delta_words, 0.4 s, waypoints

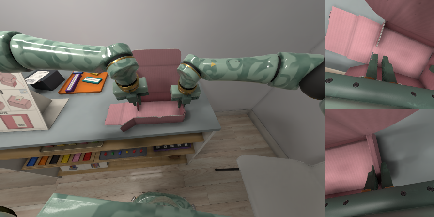R 88 402 341, -1 99 15, 100 0 8, 8. L -109 349 311, 0 97 23, 98 -4 21, 11. Base. Head 6 52. Camera 446, 0 78 62, 100 0 0

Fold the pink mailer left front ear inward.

R down 10 near 1 ccw 1 close 8 L left 16 up 1 near 92 tipnear 15 ccw 5 tipright 1 close 11 B500500500 E500500
